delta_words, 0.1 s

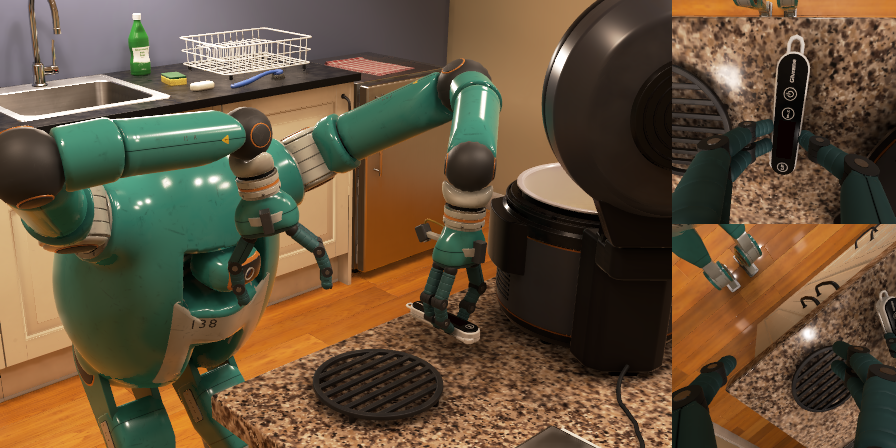R -72 536 1166, 21 98 2, 97 -21 11, 105, tips 0 -62 146, 12 61 147, -12 61 147. L 177 595 1180, -6 100 -5, 75 8 65, 25, tips 0 23 145, 12 -18 146, -12 -19 146. Camera 645, 0 35 94, 100 -1 0

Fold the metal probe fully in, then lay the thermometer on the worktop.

R right 0 tipaway 0i500500500m500500500 L down 20 tipaway 0 close 15t500467484i500522490m500524489
